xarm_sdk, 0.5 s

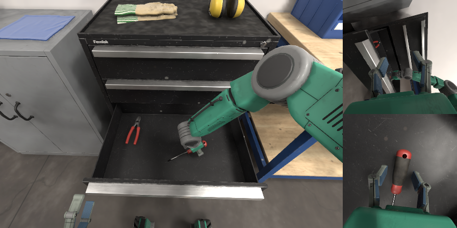R 498 -103 20, 27 -25 -93, -88 -46 -13, 58. L 212 241 219, 100 0 0, 0 0 100, 60. Base. Head 2 49. Camera 119 6 703, 65 2 -76, 3 -100 0
right.set_servo_cartesian([498.4, -103.1, 19.7, -172.2, -20.4, -64.9])
right.set_gripper_position(427)
left.set_servo_cartesian([212.0, 240.5, 219.1, 90.2, -0.1, 90.1])
left.set_gripper_position(441)
base.move(0.0, 0.0, 0.0)
head.move(1.8, 49.4)

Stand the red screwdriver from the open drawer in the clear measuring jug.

right.set_servo_cartesian([504.3, -113.4, 19.3, -175.6, -0.9, -63.0])
left.set_servo_cartesian([212.8, 240.3, 219.6, 90.2, -0.2, 90.2])
base.move(0.0, 0.2, 0.0)
